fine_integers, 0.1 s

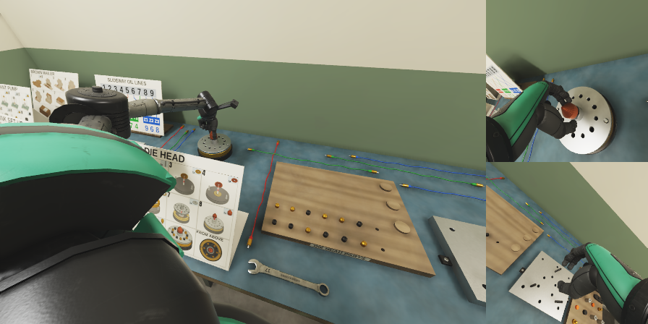R 601 -301 307, 1 0 -100, 87 50 1, 31, tips 15 23 124, 24 70 125, 6 70 125, -10 40 66, -21 39 60. L 489 652 105, 0 0 -100, -47 -88 0, 38, tips 15 -21 124, 24 -74 126, 7 -74 125, -10 -41 66, -22 -39 60. Base. Head 43 40. Camera 71 58 558, 54 52 -66, 69 -73 -2
60121,-30102,30723,15718,27085,78,3135,1457,2334,12441,2365,6951,12506,588,6988,12492,-995,4042,6573,-2139,3861,5980,48855,65164,10486,-30444,7687,-60,3784,1478,-2078,12384,2414,-7356,12577,661,-7368,12518,-977,-4058,6586,-2166,-3874,5988,0,0,0,7576,7055

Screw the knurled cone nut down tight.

60154,-30117,30701,15720,27091,84,3141,1452,2337,12371,2367,6947,12508,588,6983,12496,-1001,4045,6569,-2114,3859,5990,49000,65176,10449,-31345,94,65,3805,1462,-2076,12379,2413,-7361,12575,686,-7364,12517,-979,-4063,6595,-2148,-3867,5986,0,0,-2,7567,7054
